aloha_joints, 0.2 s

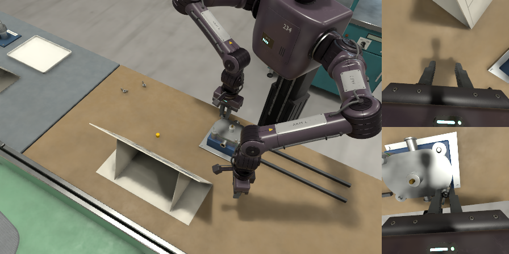R joints 102 8 -111 112 -67 3 -10, 344 19 121, 0 1 -100, 38 -92 0, 15. L joints 104 48 -127 92 -64 9 -84, 505 299 91, -1 0 -100, -60 -80 1, 40. Torso joints 857. Base. Camera 971 598 1088, -38 -49 -78, -82 56 5
[1.821, 0.831, -2.212, 1.603, -1.111, 0.155, -1.458, 0.37, 1.782, 0.137, -1.940, 1.958, -1.175, 0.060, -0.170, 0.13, 0.857, 0.000, 0.000, 0.000]

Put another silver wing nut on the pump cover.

[1.821, 0.831, -2.212, 1.603, -1.111, 0.156, -1.459, 0.37, 1.772, 0.136, -1.949, 1.957, -1.169, 0.048, -0.171, 0.00, 0.857, 0.000, 0.000, 0.000]
